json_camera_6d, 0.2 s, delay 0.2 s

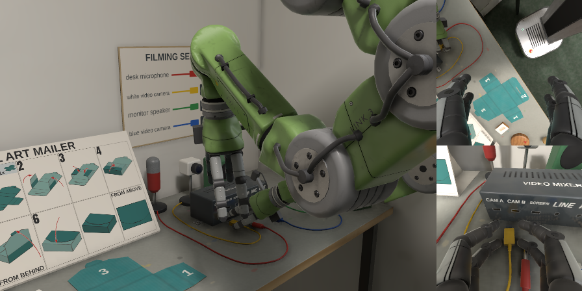R 57 203 1162, -63 45 63, 62 -19 76, 30, tips 19 -23 147, 18 23 147, -18 22 146, -18 -22 146. L 15 87 754, 8 94 33, 14 32 -94, 126, tips 18 74 147, 18 -74 147, -18 -74 147, -18 74 147. Base. Camera 507, 0 -97 -24
{"right": {"position": [0.057, 0.203, 1.162], "rotation": [-0.458, -0.875, 0.158, 0.623, -0.190, 0.759], "gripper": 0.030, "thumb": [0.019, -0.023, 0.147], "index": [0.018, 0.023, 0.147], "middle": [-0.018, 0.022, 0.146], "ring": [-0.018, -0.022, 0.146]}, "left": {"position": [0.015, 0.087, 0.754], "rotation": [0.987, -0.122, 0.101, 0.135, 0.321, -0.938], "gripper": 0.126, "thumb": [0.018, 0.074, 0.147], "index": [0.018, -0.074, 0.147], "middle": [-0.018, -0.074, 0.147], "ring": [-0.018, 0.074, 0.147]}, "base": [0.000, 0.000, 0.000]}

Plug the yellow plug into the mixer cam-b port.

{"right": {"position": [0.056, 0.207, 1.164], "rotation": [-0.458, -0.875, 0.157, 0.623, -0.189, 0.759], "gripper": 0.026, "thumb": [0.019, -0.020, 0.147], "index": [0.018, 0.020, 0.147], "middle": [-0.018, 0.020, 0.147], "ring": [-0.018, -0.020, 0.146]}, "left": {"position": [0.015, 0.087, 0.754], "rotation": [0.987, -0.122, 0.101, 0.135, 0.321, -0.937], "gripper": 0.126, "thumb": [0.018, 0.074, 0.147], "index": [0.018, -0.074, 0.147], "middle": [-0.018, -0.074, 0.147], "ring": [-0.018, 0.074, 0.147]}, "base": [0.000, 0.000, 0.000]}
